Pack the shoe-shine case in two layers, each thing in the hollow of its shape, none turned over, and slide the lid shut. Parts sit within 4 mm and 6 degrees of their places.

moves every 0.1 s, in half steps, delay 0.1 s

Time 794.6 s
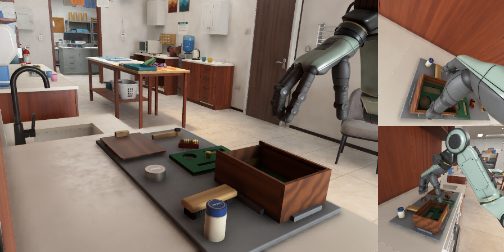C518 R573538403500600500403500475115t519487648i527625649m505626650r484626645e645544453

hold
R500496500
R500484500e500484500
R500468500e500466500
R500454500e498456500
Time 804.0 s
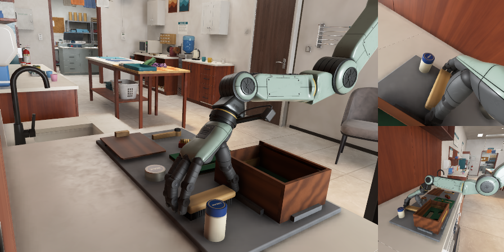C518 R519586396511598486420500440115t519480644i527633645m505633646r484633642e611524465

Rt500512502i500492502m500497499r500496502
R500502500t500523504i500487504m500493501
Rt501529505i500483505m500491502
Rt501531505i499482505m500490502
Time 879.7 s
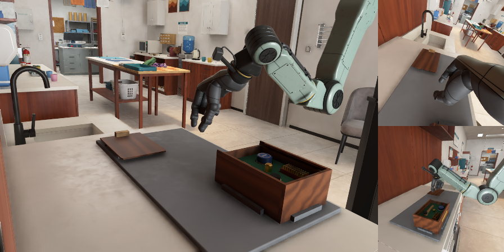C518 R515558445470594486461501592015t520532648i520580650m508552589r487548579e609541475

hold
R483504513502490498500t500498501i500502500 B500500500
R472506526504478494500t500495500i499505499
R463506537503472492500t500492500i499508499
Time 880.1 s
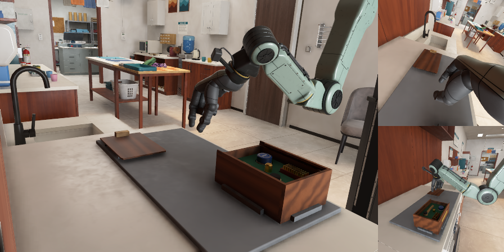C518 R512559447472595486456501590016t519531649i520581650m508552589r487548579e609541475

R455506541503468492500t500490500i499511500
R451510544506464494500t500489500i500511500
R449510542508464493500t500489500i500510500
R451510542508464493500t500493500
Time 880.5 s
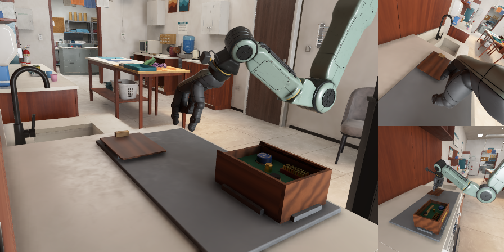C518 R503561456483597483435501576034t519520649i520593650m507552589r487548579e606541480

R453508542508466495500
R453508542508466495500
R453510541508464495500
R451510542508464495500
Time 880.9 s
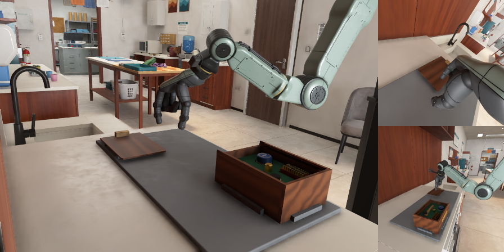C518 R492563465492599486417501556041t519514649i520598650m507552589r487548579e601540485

R453510541510466497500
R453510540510466497500
R453510540510464497500
R453510542510464499500
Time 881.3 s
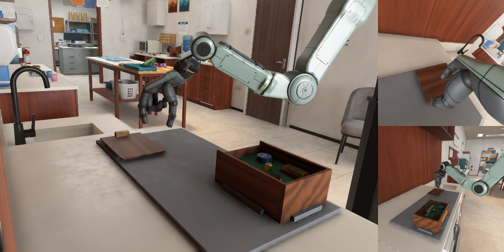C518 R482565474499600492405502532041t519514649i520598650m507552589r487548579e594537489

R455510541510466499500
R455510539510466499500
R455510539510464501500
R453510540510464501500
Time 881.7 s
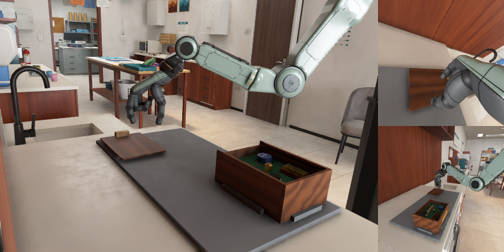C518 R472568484501600500400501505042t519514649i520598650m507552589r487548579e585533494

R453508540508464501500
R455508539508466503500
R457510541510466505500
R457510539510464505500
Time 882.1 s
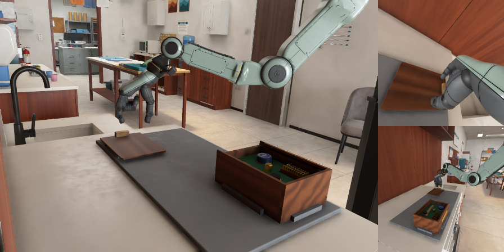C518 R462570493499600507402501478042t519514649i520598650m507552589r487548579e576527499

R455510539508464503500
R455514541508466505500
R459518539508468505500
R474526526506478504500
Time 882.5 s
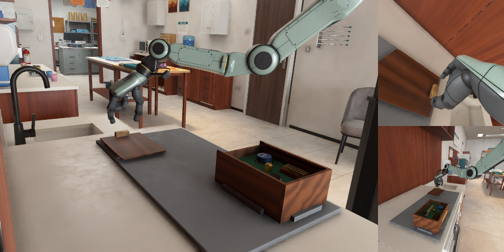C518 R451573502494599513412501453042t519514649i520598650m507552589r487548579e566518505

R487528513502488504500
R496518504
hold
R502500498
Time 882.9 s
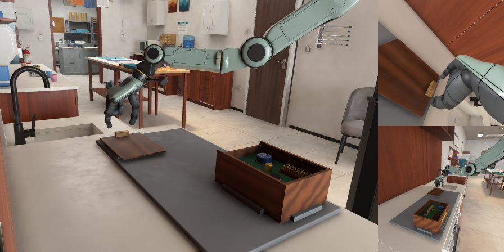C518 R448577505491599514416500446042t519514649i520598650m507552589r487548579e562512508

hold
hold
hold
R502518498
R502534498
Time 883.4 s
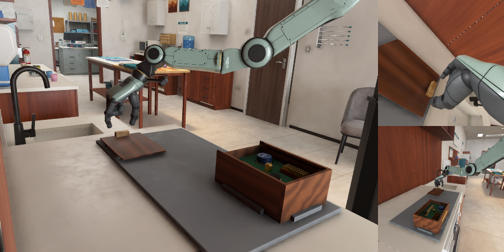C518 R449577505490598514416500446042t519514649i520598650m507552589r487548579e562512508

R502536498
R500528498
R500518500
hold
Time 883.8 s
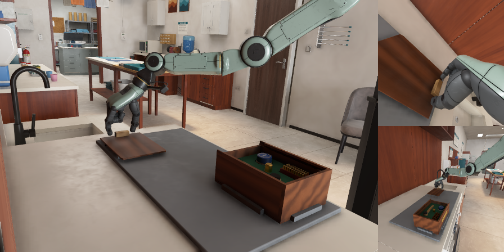C518 R449584505491599514416500446042t519514649i520598650m507552589r487548579e561511508

hold
Rt500504500i500498500
Rt500507500i500495500
Rt500510500i500491500
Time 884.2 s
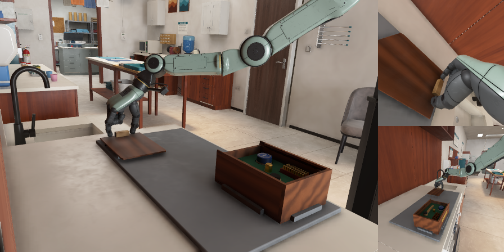C518 R449585505491598514416500446039t519516649i520597650m507552589r487548579e561511508

Rt500511500i500490500
Rt500510500i500489500
Rt501502500i501498500
Rt502516496i502483496m500500497r500501498
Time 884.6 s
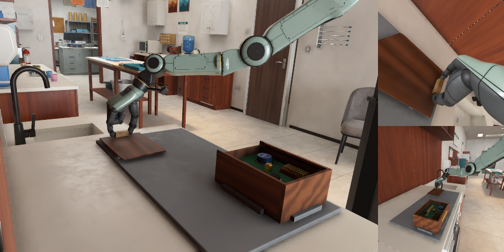C518 R449585505491598515416500446028t519524649i520589650m507552589r487548579e561511508

Rt504531491i505468491m501500496r500500496
Rt504538487i506462487
Ri506464488m500500496r500500497
Rt503540486i505460486m500500496r500500497
Rm500500496r500500497
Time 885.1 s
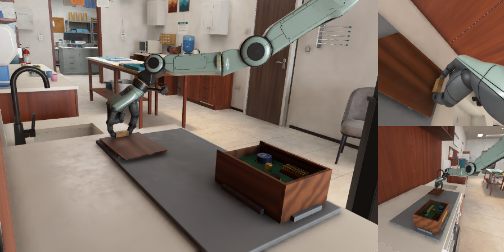C518 R449585505490598514416500446025t520526648i523588650m508552584r487549575e561511508

Rt505540487m500500496r500501497
R500496500m500500496r500501497
R500482500
R500466500t504540486m500501497r500501497
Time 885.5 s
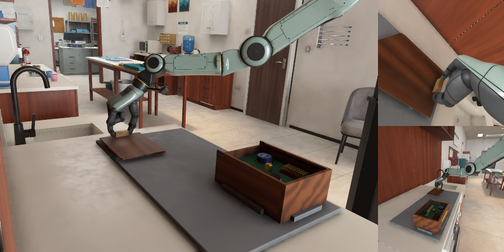C518 R449585505491599514416500446025t519526648i519588649m508552579r487549571e561511508

R504452498
R512446495
R529456492498500498500m500501499r500501498
R549468486
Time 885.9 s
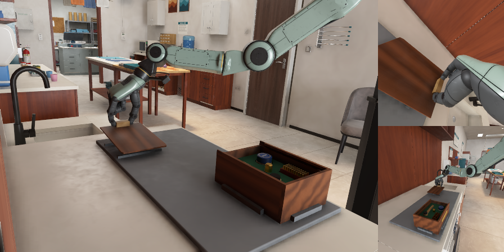C518 R451574504490598515416499446026t519526648i519588649m508553576r487550569e564515507

R563476481498500498500
R573478479498500496500
R580482476496502496500
R588482474496502496500
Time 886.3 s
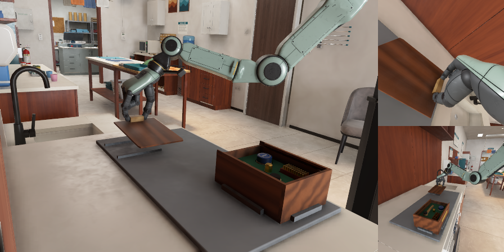C518 R465569500491599513416500446026t519526648i519588649m508554576r487551567e575526505

R596482471496500494500
R598480469
R600482469496500496500
R600482469494500494500
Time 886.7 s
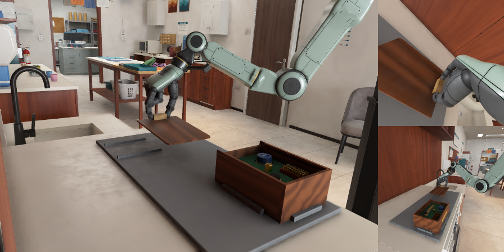C518 R486564493492599511415499447026t519526648i520588649m508554576r487551567e591537502

R598482471
R594484471496500494500
R590488471
R565502479
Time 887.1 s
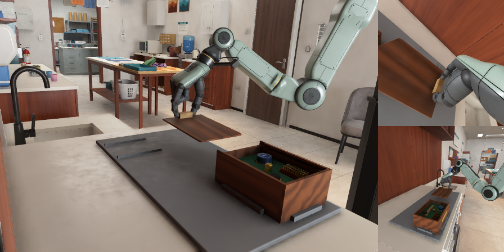C518 R507561487494600508415499447026t519526648i520588650m508554576r487551567e607544500

R533520490498500496500
R512522495
hold
R498502500498500498500
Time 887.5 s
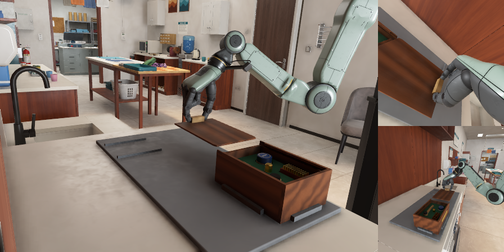C518 R515563485495600507415500447026t519526648i520588650m508554576r487551567e616546499

hold
R502498500
R504500498500500500500
R508504493
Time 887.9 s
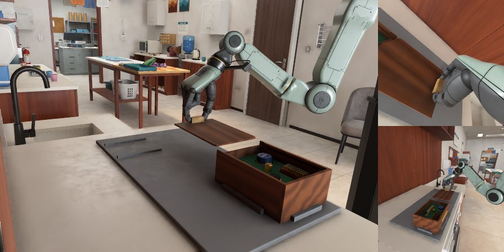C518 R515563485496600507415500447026t519526648i520588650m508554576r487551567e616546499

R509506489500500502500
R509508487
R511510485
R511514485502500500500
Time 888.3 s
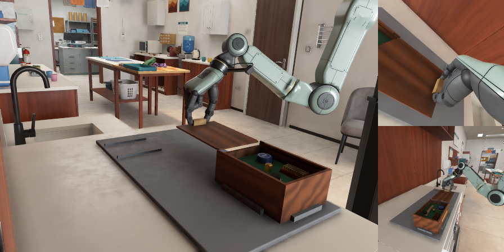C518 R516565482495600507415499447026t519526648i520588650m508554576r487551567e618547499

R505510490
R502504496
hold
hold
R504500498500502502500
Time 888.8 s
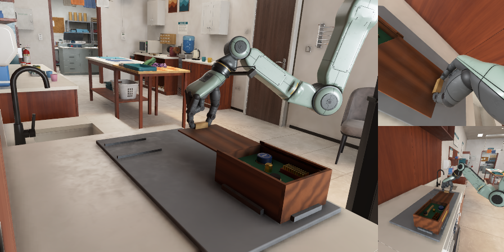C518 R517567480495600508415500447026t519526648i520588650m508554576r487551567e621547498

R506500494
R509500487
R509498485
R509500485
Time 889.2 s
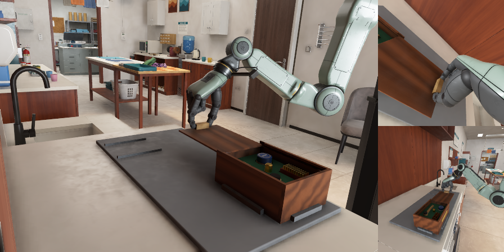C518 R519567479494599508415499448026t519526648i520588650m508554576r487551567e622548498

R507502487
hold
R502498498
hold
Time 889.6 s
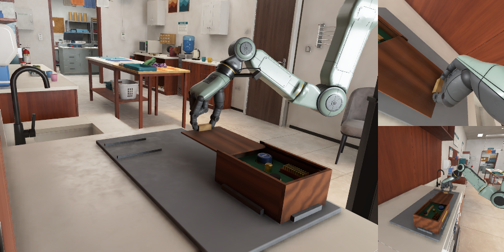C518 R520568476494599509415499448026t519526648i520588650m508554576r487551567e624548498

hold
R509502485
R520502468
R531500456
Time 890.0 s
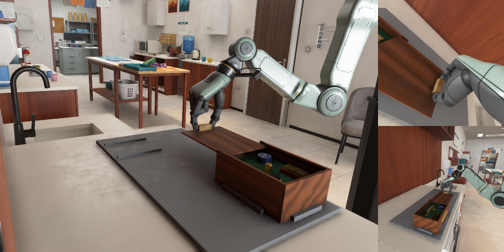C518 R521568475494599508415499448026t519526648i520588650m508554576r487551567e624548497

R536500443
R541500435
R545500431
R547498428
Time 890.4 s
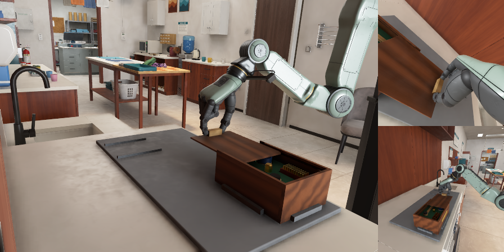C518 R528568463494599509415499448026t519526648i520588650m508554576r487551567e630549496

R547500428498498498500
R545500431
R541500435
R532500450
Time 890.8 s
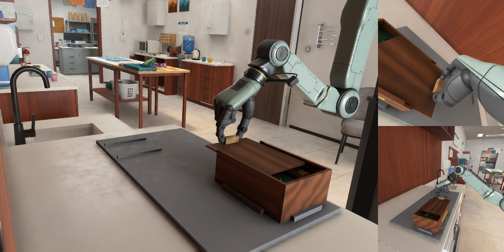C518 R539568447494599508415499447026t519526648i520588650m508554576r487551567e634549496

R524500466
R516500477
R511500483
R507498489
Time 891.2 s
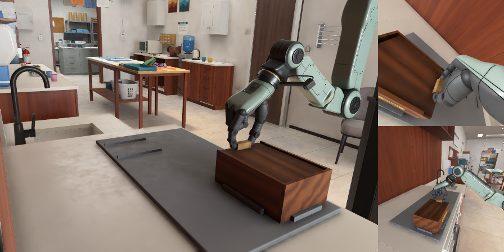C518 R544568439494599508415499447026t519526648i520588650m508554576r487551567e635549496

hold
hold
hold
R500498498500500500500t503521495i503479495
Rt501500500i500499500
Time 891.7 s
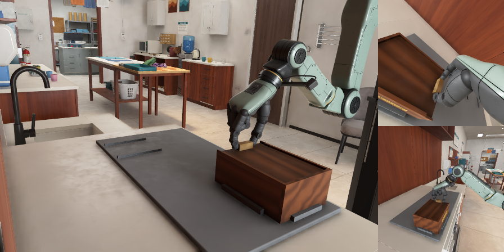C518 R545568438494600508415499448026t518526648i520588650m508554576r487551567e635549496

Rt500499500i500501500
hold
Rt501500500i501500500
Ri500501500
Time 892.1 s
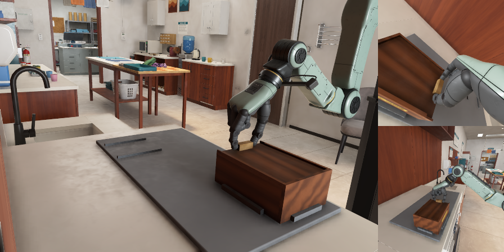C518 R545567437494600508415499448030t518523649i520590650m508554576r487551567e635549495

Rt500496500i500504500m500500501r500500501
Rt501490500i500509500m500499506r500498506
Rt501491500i500507500m500498509
Rt501496500i500503500m500498509r500499506
R500498500t500501500i500499500m500500507r500499507
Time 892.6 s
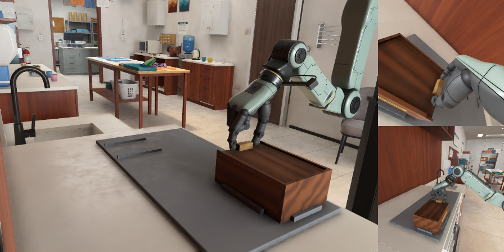C518 R545567437494600508415499447041t519516649i520598650m508553581r487549572e635549495

R500486500i500498500m500500505
R500470500t500501500i500498500r500499504
R500454500
R500440500t500498500i500502500r500500501
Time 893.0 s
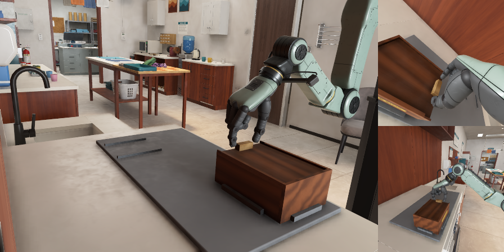C518 R545564437494600508415499448039t519516649i520596650m508552589r487548579e634549495

R500424500t500494500i500506500
R500414500t500491500i500509500
R500416500t500489500i500510500
R500424498t500490500i500509500
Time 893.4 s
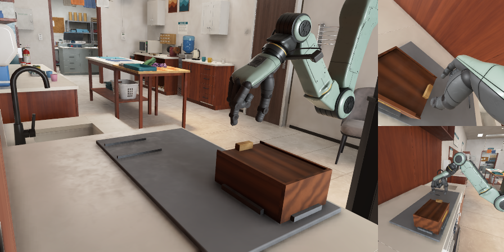C518 R545548437494600508415499447046t519511649i520602650m508552589r487548580e625548489

R500444498
R500464500
R500482500
hold
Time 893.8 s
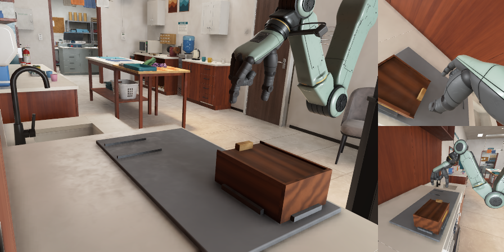C518 R545536437494600508415499447060t519502649i520610650m508552589r487548580e616545483

hold
hold
hold
hold
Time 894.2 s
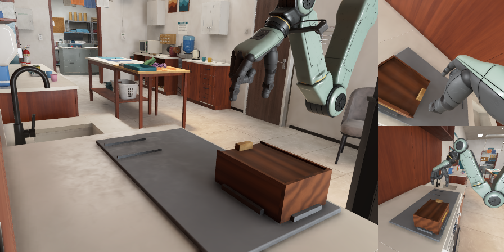C518 R545535437494600508415499448061t519501649i520610650m508552589r487548580e616545482

hold
hold
hold
hold
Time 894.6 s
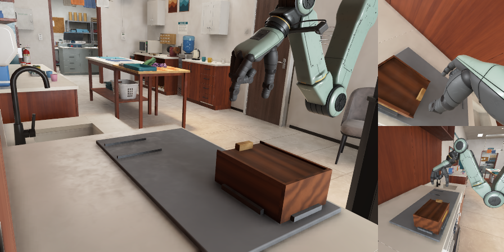C518 R545535437494600508415499448061t519501649i520610650m508552589r487548580e616545482

done
